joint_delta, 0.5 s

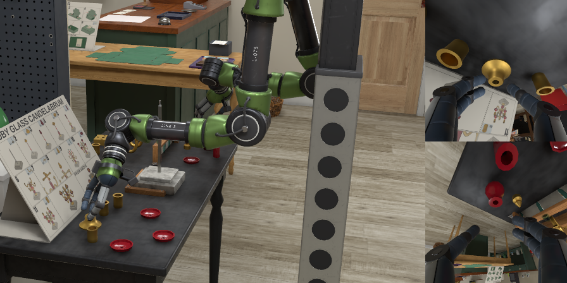R joints 6 -27 122 -49 -99 -45, 321 -373 861, 38 -37 -85, 71 71 1, 54, tips 0 -36 145, 12 34 146, -12 34 146. L joints -1 -5 93 -46 -92 -49, 478 324 784, 37 22 -90, -50 86 0, 35, tips 0 27 146, 12 -25 146, -12 -25 146. Torso joints 667. Base. Camera -137 1735 1491, 19 -93 -32, -98 -22 3

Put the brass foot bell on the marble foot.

R500500500500500500499t500500500i500500500m500500500 L496500479497512517498t500496500i500504500m500504500 B500500500
